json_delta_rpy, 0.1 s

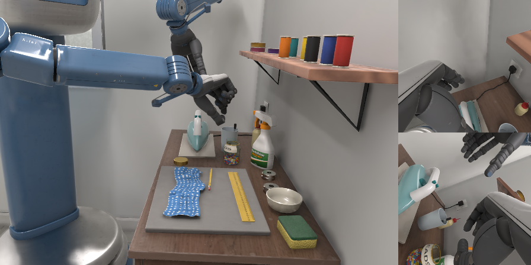R 614 312 162, 34 56 -76, -46 80 39, 8, tips 24 45 154, 25 88 157, 9 61 105, -14 57 94, -30 56 85. L 427 411 273, 38 17 -91, 65 -75 13, 136, tips 21 15 175, 30 -148 177, 6 -149 178, -18 -150 173, -40 -147 146. Camera 1187 -513 401, -61 74 -28, 76 65 4

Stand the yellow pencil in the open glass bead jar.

{"right": {"position": {"x": 3.9, "y": -8.3, "z": -2.5}, "rotation": {"roll": -0.6, "pitch": 2.5, "yaw": -3.2}}}
